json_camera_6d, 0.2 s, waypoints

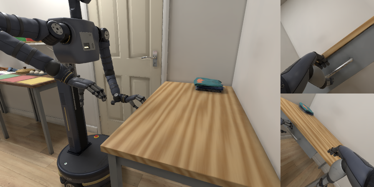R -226 34 747, 28 91 30, 96 -25 -12, 96, tips 15 -12 123, 21 106 124, 4 106 125, -13 107 122, -28 104 102. L 12 95 1091, 72 67 -18, -50 68 54, 40, tips 15 -19 125, 21 -74 126, 4 -75 125, -12 -75 122, -27 -76 109. Base. Camera 1172, -2 -95 -32
{"right": {"position": [-0.226, 0.034, 0.747], "rotation": [0.037, -0.324, 0.945, 0.960, -0.251, -0.124], "gripper": 0.096, "thumb": [0.015, -0.012, 0.123], "index": [0.021, 0.106, 0.124], "middle": [0.004, 0.106, 0.125], "ring": [-0.013, 0.107, 0.122], "little": [-0.028, 0.104, 0.102]}, "left": {"position": [0.012, 0.095, 1.091], "rotation": [-0.485, 0.295, -0.823, -0.498, 0.681, 0.537], "gripper": 0.040, "thumb": [0.015, -0.019, 0.125], "index": [0.021, -0.074, 0.126], "middle": [0.004, -0.075, 0.125], "ring": [-0.012, -0.075, 0.122], "little": [-0.027, -0.076, 0.109]}, "base": [0.000, 0.000, 0.000]}

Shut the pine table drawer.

{"right": {"position": [-0.226, 0.034, 0.747], "rotation": [0.037, -0.324, 0.945, 0.960, -0.251, -0.124], "gripper": 0.096, "thumb": [0.015, -0.012, 0.123], "index": [0.021, 0.106, 0.124], "middle": [0.004, 0.106, 0.125], "ring": [-0.013, 0.107, 0.122], "little": [-0.028, 0.105, 0.102]}, "left": {"position": [-0.002, 0.074, 1.101], "rotation": [-0.470, 0.296, -0.832, -0.541, 0.648, 0.536], "gripper": 0.049, "thumb": [0.015, -0.015, 0.125], "index": [0.021, -0.078, 0.126], "middle": [0.004, -0.079, 0.125], "ring": [-0.012, -0.079, 0.122], "little": [-0.027, -0.080, 0.109]}, "base": [0.000, 0.000, 0.000]}
